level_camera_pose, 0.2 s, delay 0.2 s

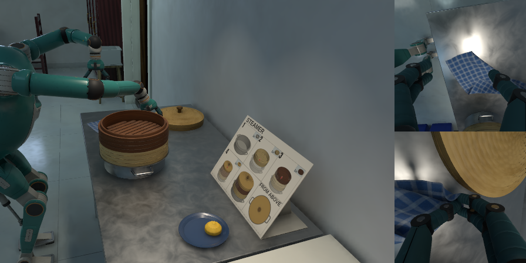R -172 713 1641, 47 87 17, 86 -49 14, 0, tips 0 -7 144, 12 3 146, -12 0 145. L -532 563 1766, 0 100 -8, 98 1 20, 92, tips 0 55 146, 12 -54 147, -12 -54 147. Base. Camera 764, 2 42 91, 100 -6 0
R457678660547587517586451514000t500500500i500500500m500500500 L367641692500600492598501520092t500500500i500500500m500500500 B500500500

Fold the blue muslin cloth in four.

R463679648549586513587450503000t500523486i500480488m500482490 L374641675500600499594500535093
